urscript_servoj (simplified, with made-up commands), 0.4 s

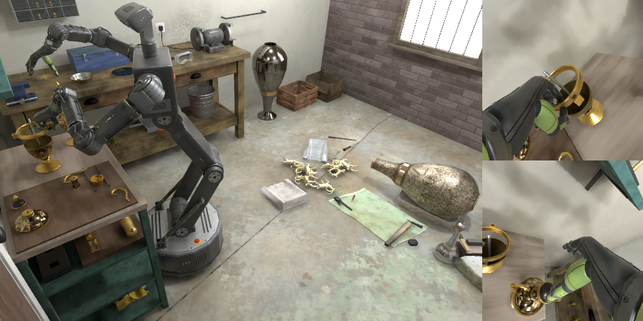R joints 105 43 -78 104 67 -91 63, 538 -180 1207, 9 -1 -100, 99 -10 9, 96, tips 15 -12 123, 21 106 124, 4 106 125, -13 107 122, -28 104 102. L joints 58 18 -62 104 18 -94 65, 544 24 1002, 17 -2 -98, -98 -3 -17, 0, tips 17 -35 106, 19 -55 108, 6 -45 62, -10 -43 56, -22 -42 51. Torso joints 471. Base. Camera -20 1547 1785, -19 -79 -58, -97 24 0
right: servoj([1.8257, 0.7563, -1.3558, 1.8184, 1.1693, -1.5937, 1.1026])
right: rq_move(0)
right: set_thumb([0.015, -0.012, 0.123])
right: set_index([0.021, 0.106, 0.124])
right: set_middle([0.004, 0.106, 0.125])
right: set_ring([-0.013, 0.107, 0.122])
right: set_little([-0.028, 0.104, 0.102])
left: servoj([1.0203, 0.3098, -1.0769, 1.8149, 0.3216, -1.6323, 1.1339])
left: rq_move(254)
left: set_thumb([0.017, -0.035, 0.106])
left: set_index([0.019, -0.055, 0.108])
left: set_middle([0.006, -0.045, 0.062])
left: set_ring([-0.010, -0.043, 0.056])
left: set_little([-0.022, -0.042, 0.051])
set_torso([0.471])
set_base([0.000, 0.000, 0.0000])

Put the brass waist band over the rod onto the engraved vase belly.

left: servoj([0.9495, 0.3204, -1.1126, 1.7868, 0.2506, -1.5506, 1.1581])
left: rq_move(255)
left: set_thumb([0.022, -0.058, 0.090])
left: set_index([0.024, -0.033, 0.091])
left: set_little([-0.022, -0.042, 0.050])
set_base([0.000, 0.000, 0.0001])
